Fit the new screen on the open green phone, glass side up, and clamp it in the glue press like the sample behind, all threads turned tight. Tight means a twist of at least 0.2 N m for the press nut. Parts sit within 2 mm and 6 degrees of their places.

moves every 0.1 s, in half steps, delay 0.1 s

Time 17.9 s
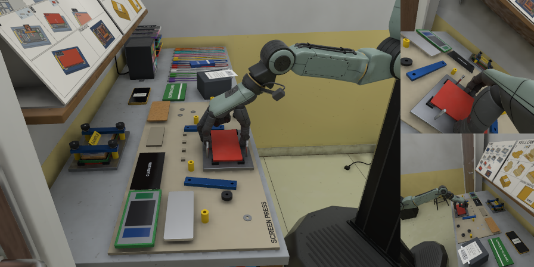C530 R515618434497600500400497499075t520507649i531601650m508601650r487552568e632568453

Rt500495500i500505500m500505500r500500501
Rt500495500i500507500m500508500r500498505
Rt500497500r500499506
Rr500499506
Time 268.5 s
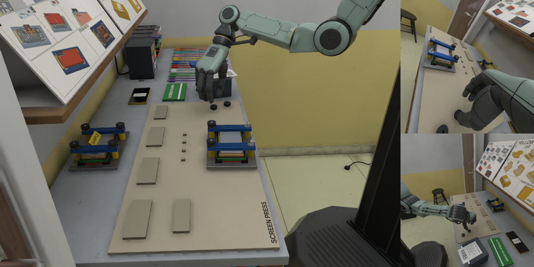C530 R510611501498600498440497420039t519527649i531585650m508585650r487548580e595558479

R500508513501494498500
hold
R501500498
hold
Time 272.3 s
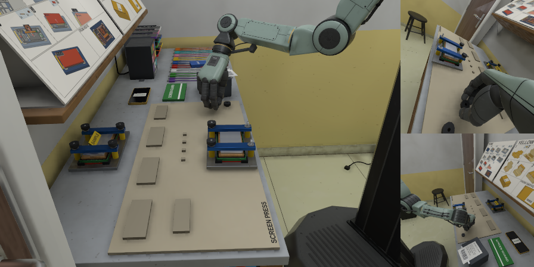C530 R512616494499600499447498416018t520537649i531573650m508574650r487550569e597560475

R523478413498478499500i500496499r500502499
R527476406498474499500
R528476402498470499500
R527474400498470499500
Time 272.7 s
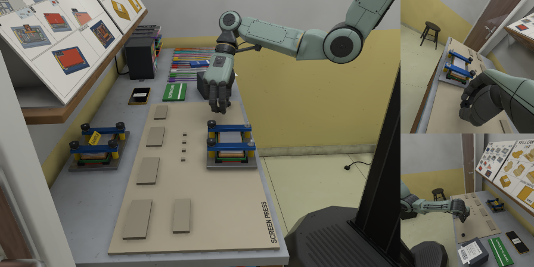C530 R517612477499600499461499408018t520537649i531573650m508574650r487552568e601562469

R528474398498470499500
R528476398499470497500
R527476400499470497500
R527474400498472499500
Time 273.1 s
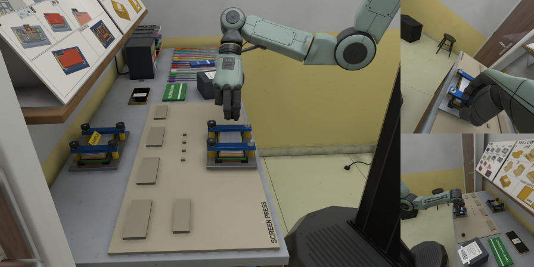C530 R524606452500600499486499401018t520537649i531573650m508574650r487552568e605564460

R526478403498474499500
R524484411498476499500
R519492424496482499500
R515500440496488499500
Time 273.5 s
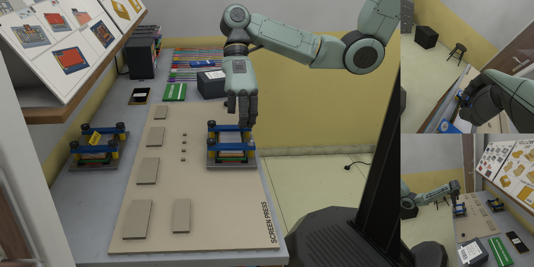C530 R530601431500600499505499400018t520537649i531573650m508574650r487552568e606565455

R510508461498492499500
R507514479
R503510490
hold
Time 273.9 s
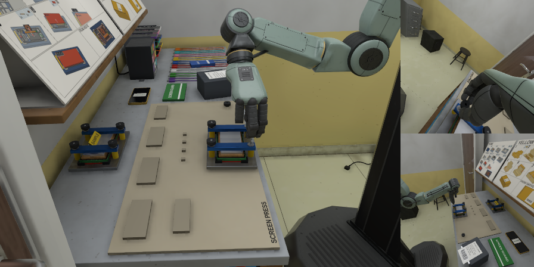C530 R532603423500600499510499400018t520537649i531573650m508574650r487552568e607565453

hold
hold
R498502499499500497500
R497504501
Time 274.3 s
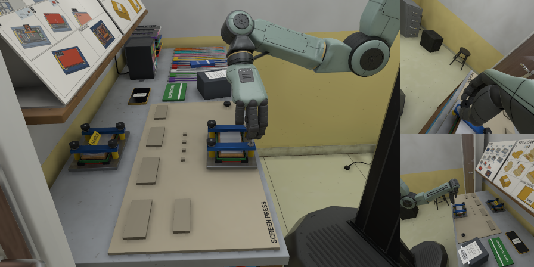C530 R532603423501600498510498401018t520537649i531573650m508574650r487552568e607565453

R497504501499500496500
R497504501
R499504502501500498500
R500506500
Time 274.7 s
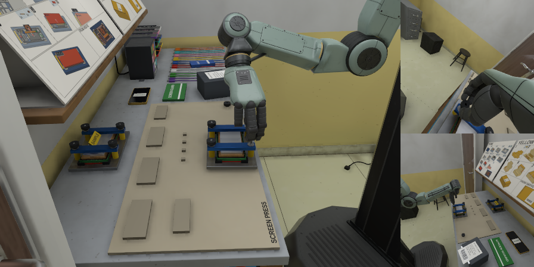C530 R531604423503600498510497401018t520537649i531573650m508574650r487552568e606565453

R500506500
R500506500
R500506500
R500506500
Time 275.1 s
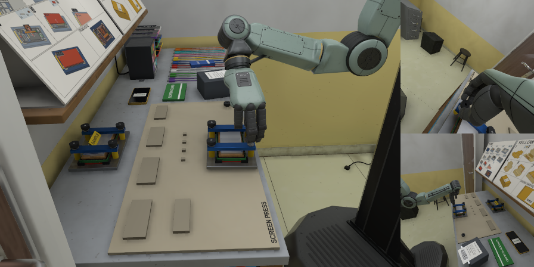C530 R531606423504600498510497401018t520537649i531573650m508574650r487552568e606565453

hold
hold
hold
R500504500t501514496i499494498m499493498
R500508500t501515496i499493498
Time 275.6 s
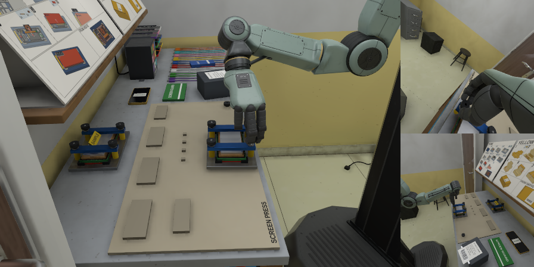C530 R531606423504600498510497401017t520537649i531573650m508574650r487552568e606565453

R502508501501502504500t501516495i498492498m499492497
R502506501500502506500
R503504499501506504500
R500502500501518503500
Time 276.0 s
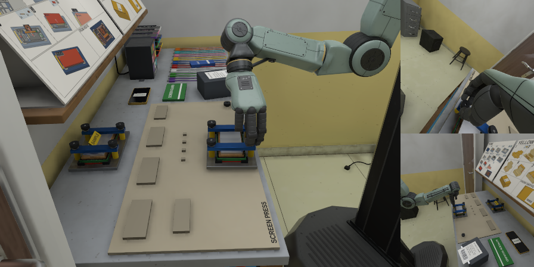C530 R531608423501600498508498400017t519538648i531573650m507574650r487552568e608565453

R500502500500548500500
R500502500500578500500
R500502500500586500500
R500502500499584502500
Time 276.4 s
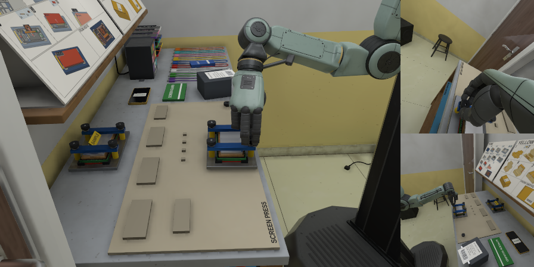C530 R532608423500600498459498409017t519538648i531573650m507574650r487552568e624568453

R500502500499578502500
R500502500502570501500
R500502500502564501500
R500500500499560502500
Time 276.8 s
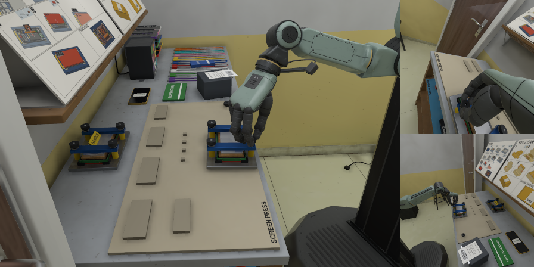C530 R532608423499600499417499444017t519538648i531573650m507574650r487552568e638568454

R500500500499556502500
R500502500502554501500
R500502500502552501500
R500500500500550500500
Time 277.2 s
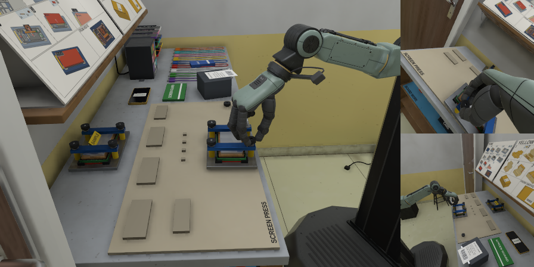C530 R532608423498600500401498483017t519538648i531573650m507574650r487552568e643568456

R500500500500552500500
R500502500500554500500
R499502502500558500500
R499502502501562498500
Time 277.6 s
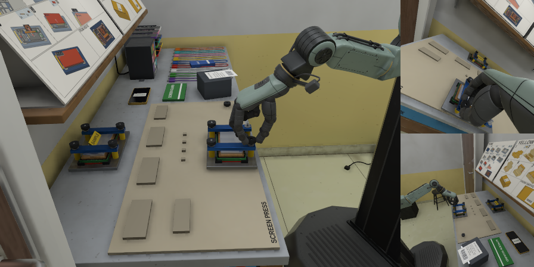C530 R532608423498600500402498519017t519538648i531573650m507574650r487552568e641568457

R498502499503568499500
R498502499503574499500
R499502502500578500500
R499502502500578500500
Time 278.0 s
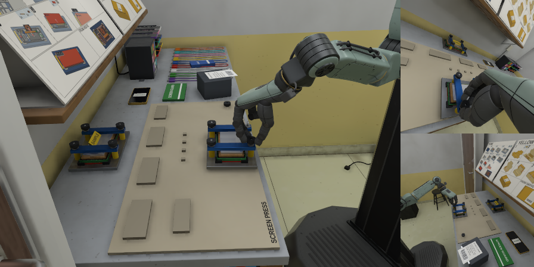C530 R532608423498600501431498573017t519537648i531573650m507573650r487552568e627568450

R500500500501550498500
hold
hold
hold
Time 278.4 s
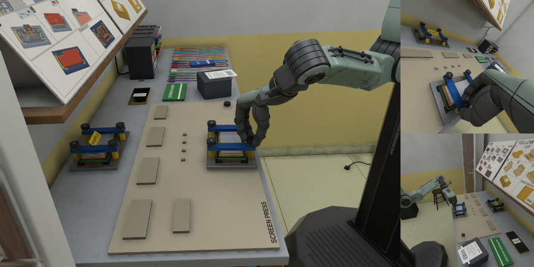C530 R532608423498600502449498586017t519537648i531573650m507573650r487552568e622568446

R482500505499492497500t501512497i499495498m500495498
R464500508499484497500t500504499i500498499m500498499
R460498513499480502500t501502500i500503501m500502501
R466498523499480502500t501503499m500503501
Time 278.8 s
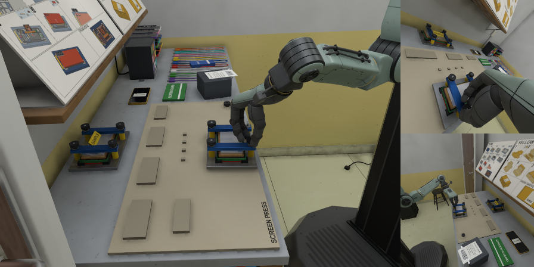C530 R527608423499600501441499581020t520532650i530570649m507572649r487552568e620567445

R478500529500480500500t499504499i500504501m500504501
R493500529500480500500t497504499
R507500525499480502500t495500499i500504500m500504500
R516500522499478502500t493495500i500506500m500505500r500498503
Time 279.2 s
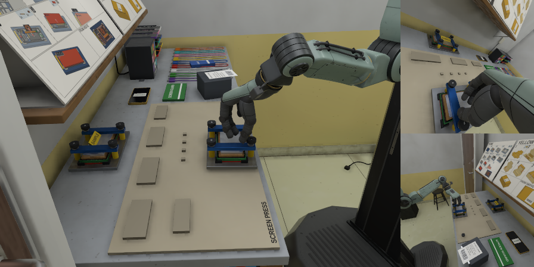C530 R523608428499600501432499573019t524537649i530574650m507575650r487552568e622568447

R521502513500478500500t493492500r500499506
R525504501500478500500t494489501m501502500r500499506
R524504491500478500500t496487501r500499507
R521502479500480500500t499487502r500499505
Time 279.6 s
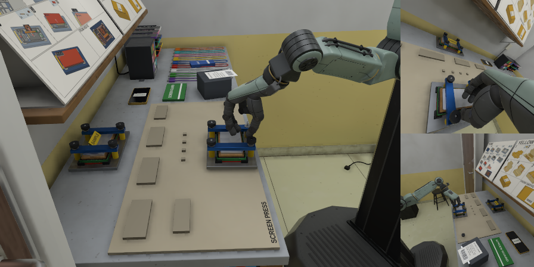C530 R528608430499600501420499560026t515535647i530580650m508580650r487550575e631568453

R513500473500480500500t501489502r500498505
R501500469499480502500t503494501
R492500472499480502500t503502500
R484500476500480500500t503505500
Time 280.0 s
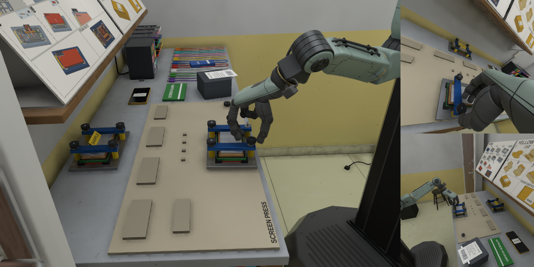C530 R529608425498600501413498549036t517524649i530580650m508580650r487548579e633568454

R478500483500480500500t503507500
R473498492498480499500t503508500
R472500502498480499500t503510499
R476500511499482502500t501512498
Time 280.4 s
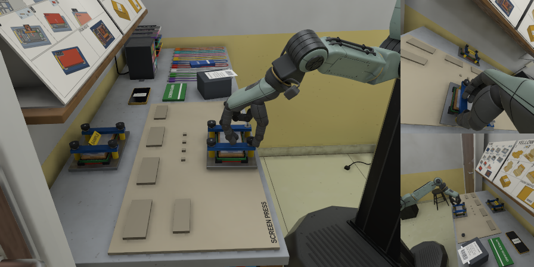C530 R524608421499600500405499532037t522524650i530580650m508580650r487548579e631568452

R483500522499482502500t498514498
R492500527499480502500t495511498
R504500526502480501500t491507499
R516500524502480501500t491501499
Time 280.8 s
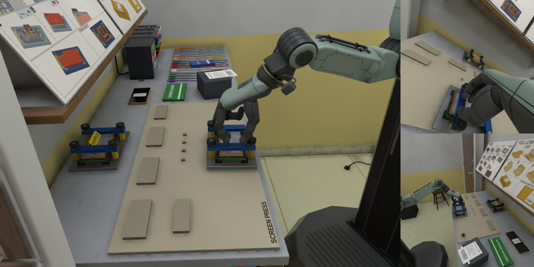C530 R522608425498600500402498519020t523541647i530580650m508580650r487548579e633568453

R523502513500480500500t493496500
R525502501500480500500t496494501
R526502491500480500500t498491502
R522502482500480500500t501490502
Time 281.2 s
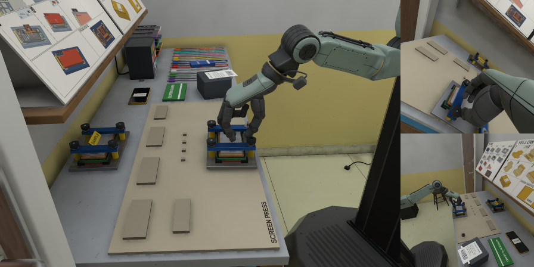C530 R527608427498600500400498503022t514539647i530580650m508580650r487548579e639568455

R514502475498482499500t504490502
R505500470498482499500t507492502
R495500469500482500500t509496501
R486500471500482500500t508500500
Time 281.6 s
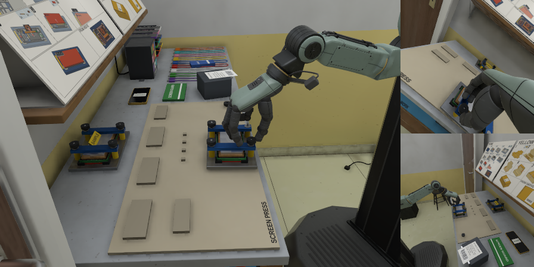C530 R529609421498600500401498489036t516525649i530580650m508580650r487548579e639568455

R477498480498480499500t507504500
R474498490497480501500t504507499
R473498500499482502500t501509499
R476498511500482500500t498511499
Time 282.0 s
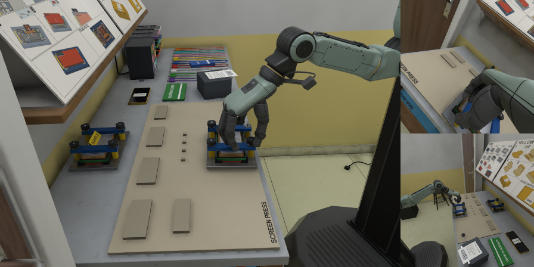C530 R524608418498600499403498474035t526526649i530580650m508580650r487548579e634568454

R484500518500480500500t495509499
R490500524499480502500t492509499
R501500530501480503500t486507499
R512500529502480501500t484499500
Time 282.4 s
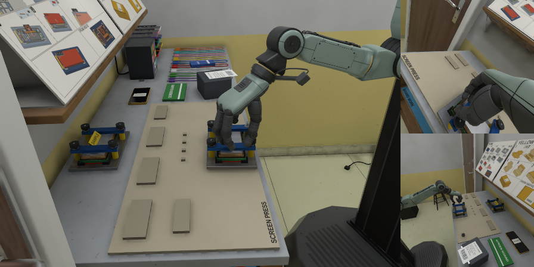C530 R522608421498600499408497460018t527543647i530580650m508580650r487548579e633568453

R524504518501480498500t487492501
R530504503501480498500t491488502
R530502491500480500500t497486502
R526502483500480500500t501487502
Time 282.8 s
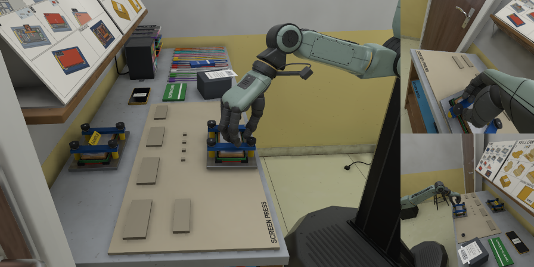C530 R527608423498600499415497447025t510536647i530580650m508580650r487548579e636568453

R520504477501480498500t506490502
R511502470499480497500t509495502
R499500468498480499500t509500501
R489500474500482500500t509505501
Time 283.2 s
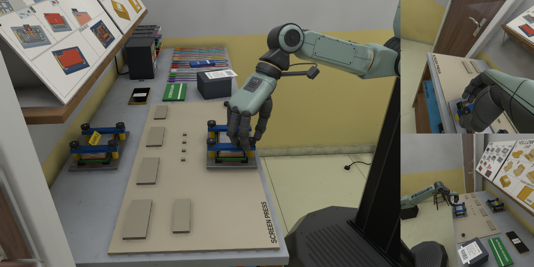C530 R530608418498600499425498434040t516521649i530580650m508580650r487548579e634568453

R480500483500482500500t506509500
R473500492498480499500t503512499
R472500502500480500500t499514498
R475500513500480500500t494512498
